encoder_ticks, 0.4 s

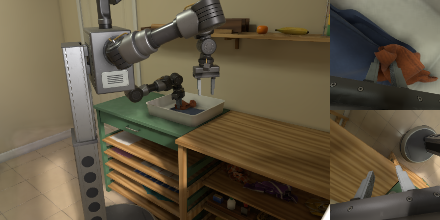R joints 121 43 -117 127 -73 15 93, 432 -290 332, 0 0 -100, -98 22 0, 48. L joints 21 8 5 84 -4 -96 -53, 566 369 42, 14 12 -98, 75 63 19, 24. Torso joints 848. Base. Camera -150 -1420 704, 30 89 -34, 94 -33 -4
3425,2537,719,3494,1219,2215,3111,48,2282,2138,2102,3007,2005,950,1447,24,848,0,0,2048

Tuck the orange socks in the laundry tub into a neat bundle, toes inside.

3425,2537,719,3493,1219,2215,3111,48,2285,2141,2104,3000,2004,962,1446,15,848,0,0,2048
